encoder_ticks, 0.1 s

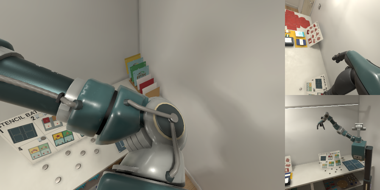R joints 118 -2 -42 43 45 -113 31, 608 13 802, 0 0 -100, 100 -1 0, 96, tips 15 -12 123, 23 106 124, 6 106 125, -10 40 66, -21 39 60. Torso joints 877. Base. Head -80 51. Camera 69 -75 792, 11 -61 -78, -98 -18 0
3392,2028,1572,2532,2559,763,2403,96,15,-12,123,23,106,124,6,106,125,-10,40,66,-21,39,60,877,0,0,2048,1143,2633

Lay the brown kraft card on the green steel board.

3393,2030,1573,2537,2559,759,2406,96,15,-12,123,23,106,124,6,106,125,-10,40,66,-21,39,60,877,32,3,2005,1143,2633
